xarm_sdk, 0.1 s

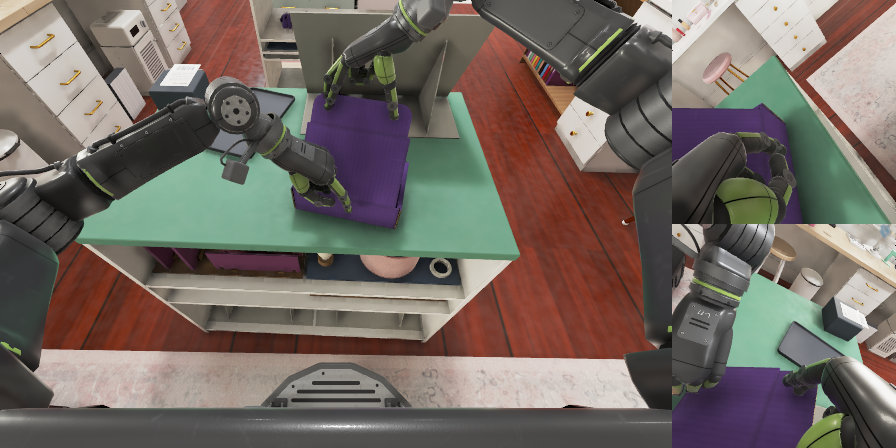R 557 -44 924, -10 2 -99, 31 95 -1, 96, tips 15 -12 123, 24 106 124, 7 106 125, -10 40 66, -21 39 60. L 446 40 797, 3 0 -100, 3 100 0, 0, tips 33 -78 94, 29 -110 121, 5 -40 64, -10 -38 59, -22 -38 54. Base. Head 0 55. Camera 95 0 1227, 57 0 -82, 0 -100 0
right.set_servo_cartesian([556.8, -44.5, 924.4, -179.4, -5.9, 161.8])
right.set_gripper_position(850)
right.move_thumb(15.2, -12.3, 123.0)
right.move_index(23.8, 106.1, 124.2)
right.move_middle(6.7, 106.3, 125.4)
right.move_ring(-10.0, 40.3, 65.8)
right.move_little(-21.5, 39.4, 59.5)
left.set_servo_cartesian([445.5, 39.6, 797.1, -180.0, 1.5, 178.2])
left.set_gripper_position(0)
left.move_thumb(32.9, -78.4, 94.3)
left.move_index(28.7, -109.9, 121.4)
left.move_middle(5.1, -40.0, 64.4)
left.move_ring(-9.7, -37.9, 58.7)
left.move_little(-21.9, -37.9, 54.4)
base.move(0.0, 0.0, 0.0)
head.move(0.0, 55.0)

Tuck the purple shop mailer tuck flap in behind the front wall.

right.set_servo_cartesian([570.0, -47.3, 907.8, -179.4, -5.8, 161.8])
right.set_gripper_position(846)
right.move_thumb(14.7, -12.7, 123.2)
right.move_index(23.7, 106.3, 124.2)
right.move_middle(6.5, 106.2, 125.5)
right.move_ring(-10.1, 40.0, 65.0)
right.move_little(-20.8, 39.4, 59.1)
left.set_servo_cartesian([445.5, 39.6, 797.0, -180.0, 1.5, 178.2])
left.move_thumb(32.5, -78.4, 94.4)
left.move_index(28.2, -109.2, 122.0)
left.move_middle(5.1, -40.0, 64.3)
left.move_ring(-9.7, -37.3, 59.4)
left.move_little(-21.4, -37.1, 54.7)
base.move(0.0, -0.1, 0.0)
head.move(0.2, 55.0)
